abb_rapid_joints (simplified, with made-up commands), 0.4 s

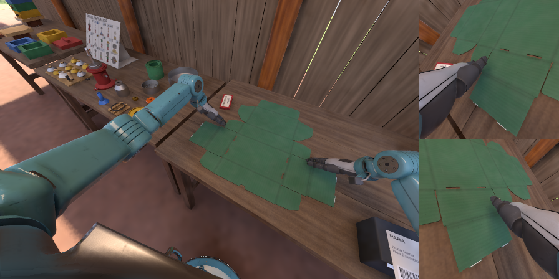R joints 39 36 -28 88 50 -78 -2, 523 -272 795, -25 -3 -97, 88 42 -24, 30, tips 55 104 74, 27 143 97, 5 154 101. L joints 63 16 -35 50 47 -79 -22, 613 212 812, -30 13 -95, -76 57 32, 30, tips 55 -104 74, 27 -143 97, 4 -154 102. Torso joints 282. Base. Head 20 50. Camera 150 26 1333, 61 22 -76, 34 -94 0
T_ROB_R: MoveAbsJ [38.8,36.1,-28.2,88.3,49.7,-77.8,-1.8], v10, fine, tool0;
T_ROB_R: g_MoveTo 30.0;
T_ROB_R: Set_thumb [55.5,103.9,74.4];
T_ROB_R: Set_index [27.0,143.4,97.2];
T_ROB_R: Set_middle [4.7,154.4,101.2];
T_ROB_L: MoveAbsJ [62.9,16.1,-34.9,49.9,47.2,-78.9,-21.5], v10, fine, tool0;
T_ROB_L: g_MoveTo 29.6;
T_ROB_L: Set_thumb [55.3,-104.0,74.0];
T_ROB_L: Set_index [26.9,-143.4,96.9];
T_ROB_L: Set_middle [4.4,-153.8,101.9];
Set_torso [282.1];
Set_base [0.0,0.0,0.0];
Set_head [19.8,49.9];

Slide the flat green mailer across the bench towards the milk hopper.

T_ROB_R: MoveAbsJ [42.1,34.5,-30.2,86.8,48.3,-83.0,1.1], v40, fine, tool0;
T_ROB_R: g_MoveTo 29.8;
T_ROB_R: Set_thumb [55.9,103.9,74.0];
T_ROB_R: Set_index [27.0,142.9,97.6];
T_ROB_R: Set_middle [2.7,153.3,102.3];
T_ROB_L: MoveAbsJ [60.1,16.6,-35.0,53.5,46.5,-78.6,-19.7], v40, fine, tool0;
T_ROB_L: g_MoveTo 29.3;
T_ROB_L: Set_thumb [55.0,-104.0,74.2];
T_ROB_L: Set_index [26.3,-143.1,97.1];
T_ROB_L: Set_middle [4.4,-155.0,100.7];
Set_base [0.2,0.0,0.0];
